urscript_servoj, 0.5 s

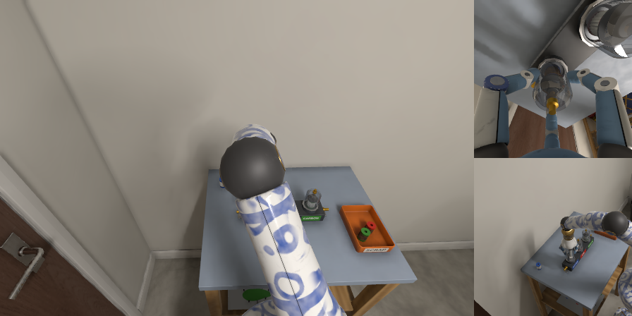R joints -35 41 -40 96 31 55 152, 545 56 99, 0 0 -100, -98 -19 0, 44, tips 0 -30 146, 22 18 146, -29 13 146. Torso joints 577. Base. Camera 25 148 749, 75 -2 -66, -3 -100 0
servoj([-0.6063, 0.7097, -0.6925, 1.6829, 0.5405, 0.9522, 2.6539])
rq_move(177)
set_thumb([0.000, -0.030, 0.146])
set_index([0.022, 0.018, 0.146])
set_middle([-0.029, 0.013, 0.146])
set_torso([0.577])
set_base([0.000, 0.000, 0.0000])

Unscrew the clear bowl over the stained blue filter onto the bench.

servoj([-0.4541, 0.6424, -0.4675, 1.6875, 0.3626, 0.8982, 1.8202])
rq_move(204)
set_thumb([0.000, 0.000, 0.132])
set_index([-0.007, -0.007, 0.125])
set_middle([0.008, -0.003, 0.125])
set_base([0.000, 0.000, 0.0001])
